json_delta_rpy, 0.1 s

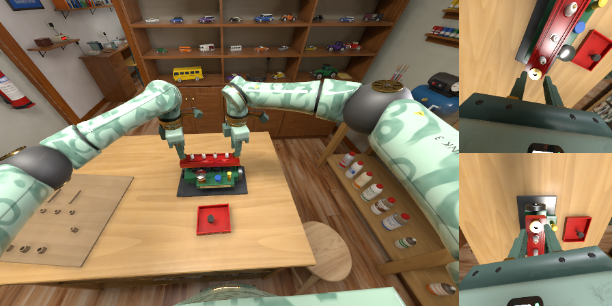R 531 -55 193, -1 0 -100, -98 -21 1, 34. L 532 144 193, 0 1 -100, -98 -22 0, 34. Base. Camera 128 -5 592, 69 -5 -72, -7 -100 0

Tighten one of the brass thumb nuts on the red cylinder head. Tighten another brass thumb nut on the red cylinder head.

{"right": {"position": {"x": 0.3, "y": 0.3, "z": 0.5}, "rotation": {"roll": -0.1, "pitch": -0.2, "yaw": 12.0}}, "left": {"position": {"x": 0.3, "y": 0.2, "z": 0.5}, "rotation": {"roll": -0.2, "pitch": 0.0, "yaw": 12.1}}}
